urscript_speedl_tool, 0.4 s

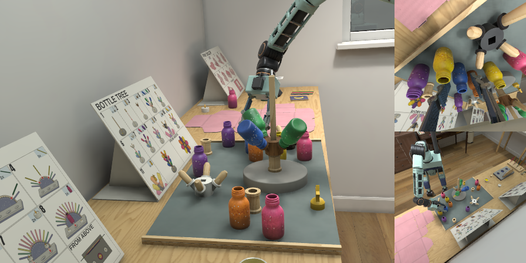R 149 377 1253, -31 82 -49, 84 0 -54, 60. Base. Camera 458, -2 28 96, 100 8 0

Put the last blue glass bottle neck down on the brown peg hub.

speedl(in_tool([0.021, -0.001, 0.058, 0.01, 0.01, -0.01]), a=5)
rq_move(194)
set_base([0.000, 0.000, 0.000])
